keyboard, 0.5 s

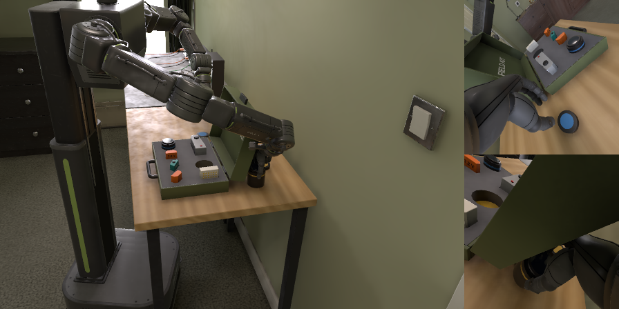R 106 633 1031, -14 99 -2, -18 0 98, 51, tips 12 6 105, 20 69 105, 5 70 105, -8 34 52, -17 33 47. L -92 583 1356, 0 100 0, -27 0 96, 29, tips 13 -19 105, 20 -60 105, 6 -60 105, -8 -34 55, -18 -33 50. Base. Camera 1485, 2 49 87, 100 -4 0

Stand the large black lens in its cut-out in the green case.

R> d11 r19 s9 x15 index 0 0 1 ring 0 0 -3 little -1 1 -3
